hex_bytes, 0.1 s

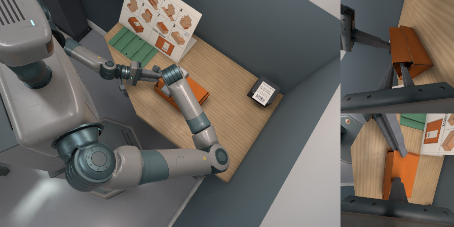R 122 1093 463, 18 96 21, 62 -28 73, 0. L 50 1123 531, 96 27 2, -26 93 -25, 24. Base. Camera 2099, 8 95 29, 100 -8 0

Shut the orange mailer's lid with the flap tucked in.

7FE7D1877800800800FFF7FD7FA747800800800CF6800800800
